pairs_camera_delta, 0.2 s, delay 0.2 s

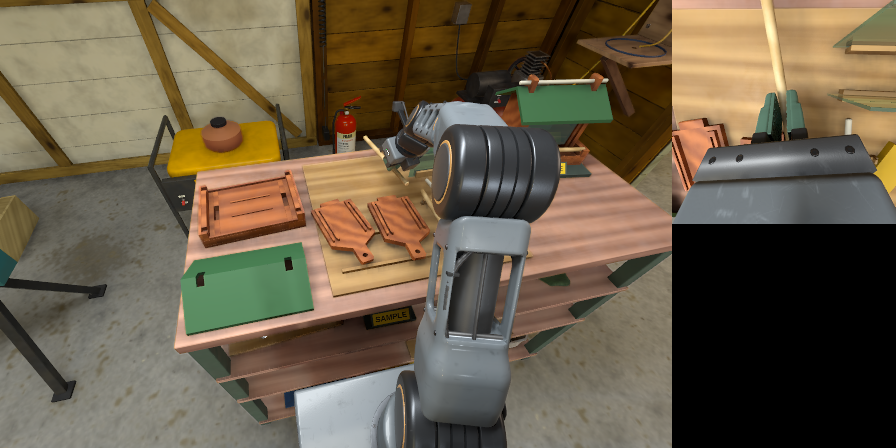R 146 -162 795, -20 20 96, 92 -31 26, 10. Base. Head -12 48. Camera 1427, 0 -67 -74

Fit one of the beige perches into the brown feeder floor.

position x=-68 y=-11 z=-20 rotation rx=+2.6 ry=-10.8 rz=-13.7 grip=-10 | base forward=+0 left=+0 turn_left=+0.0
